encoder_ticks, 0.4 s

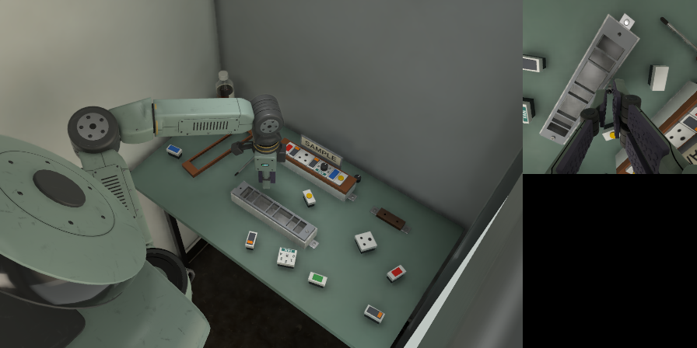R joints -72 111 93 112 71 79 -163, 667 116 100, 0 0 -100, 81 58 0, 7. Torso joints 604. Base. Camera 94 -374 1130, 45 40 -80, 65 -76 -1
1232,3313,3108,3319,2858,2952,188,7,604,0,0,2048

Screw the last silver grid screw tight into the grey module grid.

1138,3326,3119,3330,2850,2937,121,0,604,0,0,2048
